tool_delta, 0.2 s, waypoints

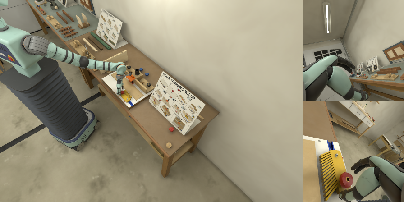R -261 1108 949, 0 100 0, -26 0 -96, 56, tips 13 5 104, 20 74 105, 6 73 105. L -1364 930 1528, 23 61 76, 27 71 -65, 60, tips 12 -3 104, 18 -76 105, 4 -76 105. Base. Camera 1182, 0 80 61, 100 0 0

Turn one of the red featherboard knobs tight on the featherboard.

R499500482500500500501t500499500i500500500m500500501 L500500500500500500501t500500500i500500500m500499500 B500500500
